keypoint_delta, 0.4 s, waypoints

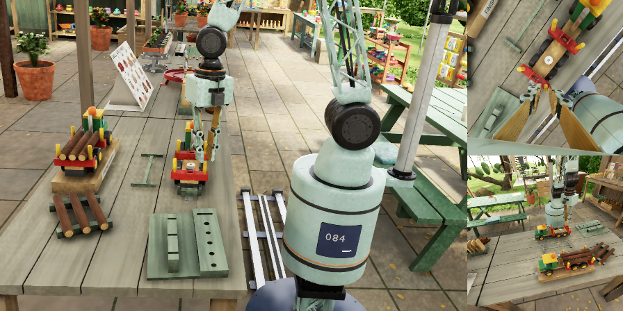R -48 523 1210, -1 100 0, 84 0 54, 24. Base. Camera 667, 3 40 92, 100 -7 0

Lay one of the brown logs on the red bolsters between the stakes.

R444479469495501497507500504 B500500500
